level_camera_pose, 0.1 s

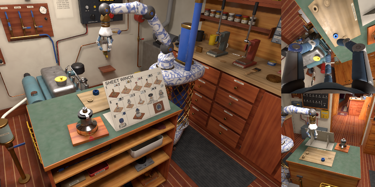R -221 450 1309, -1 100 0, -47 -1 -88, 55, tips 0 -36 146, 31 18 147, -31 18 147. Base. Camera 793, 2 53 85, 100 -3 0
R445612577499600500453499412055t500500500i500500500m500500500 B500500500

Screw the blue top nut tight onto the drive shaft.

R443615577499600500453499412055 B501498504
